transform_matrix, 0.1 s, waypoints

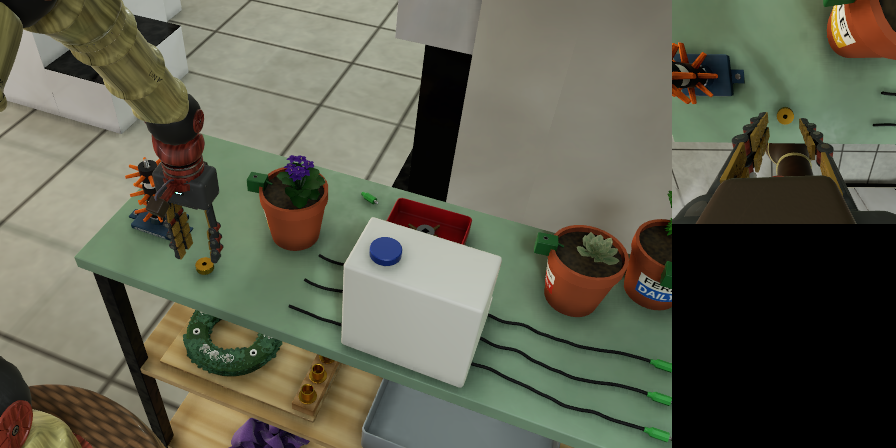R 515 138 63, -1 0 -100, 17 -99 0, 50. Base. Camera -65 -453 914, 62 34 -70, 49 -87 1
matrix: 0.985 0.172 -0.007 0.515 0.172 -0.985 -0.003 0.138 -0.007 0.002 -1.000 0.063; gripper: 0.050
base: 0.000 0.000 0.000

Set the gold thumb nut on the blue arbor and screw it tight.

matrix: 0.985 0.172 -0.011 0.518 0.172 -0.985 -0.006 0.136 -0.012 0.004 -1.000 0.038
base: 0.001 0.000 0.000
